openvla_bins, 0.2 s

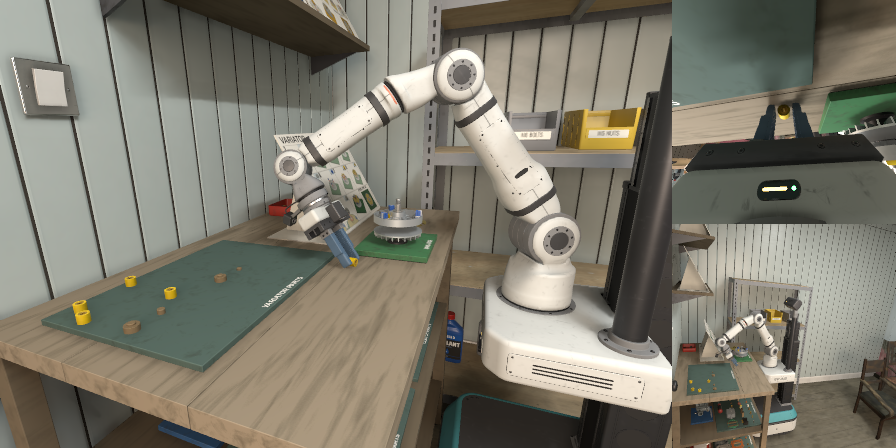R 27 72 737, 53 85 -7, 49 -24 84, 24. Base. Camera 1117, -2 -97 -26

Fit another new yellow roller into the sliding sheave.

128 128 128 128 128 128 56 128 128 128
